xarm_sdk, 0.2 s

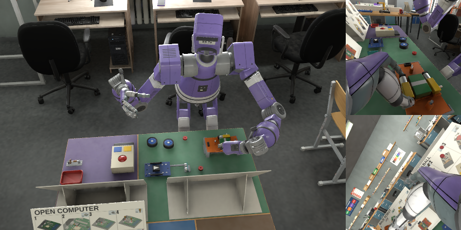R 348 -336 353, 50 87 3, 87 -50 -2, 96, tips 15 -12 123, 21 106 124, 4 106 125, -13 107 122. L 399 76 67, -59 1 -81, 1 100 0, 39, tips 15 -10 125, 15 -83 126, 6 -45 63, -11 -43 56. Base. Camera 1453 -282 1363, -71 6 -70, 9 100 -1
right.set_servo_cartesian([348.5, -336.1, 352.9, -41.1, -87.9, -78.6])
right.set_gripper_position(850)
right.move_thumb(15.0, -12.0, 123.1)
right.move_index(21.1, 105.6, 124.2)
right.move_middle(4.0, 106.3, 125.3)
right.move_ring(-12.5, 106.7, 121.6)
left.set_servo_cartesian([398.9, 76.0, 66.7, 179.9, -36.3, 179.2])
left.set_gripper_position(343)
left.move_thumb(15.4, -9.9, 124.7)
left.move_index(15.5, -82.6, 125.5)
left.move_middle(6.2, -44.7, 62.7)
left.move_ring(-10.7, -42.9, 55.8)
base.move(0.0, 0.0, 0.0)

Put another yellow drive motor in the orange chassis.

right.set_servo_cartesian([348.3, -336.1, 352.9, -40.9, -87.9, -78.8])
left.set_servo_cartesian([395.3, 75.7, 66.7, 179.8, -36.4, 179.4])
left.set_gripper_position(210)
left.move_thumb(17.1, -36.7, 120.7)
left.move_index(17.7, -56.2, 120.7)
left.move_ring(-10.8, -42.9, 55.7)
base.move(-0.1, -0.2, 0.0)
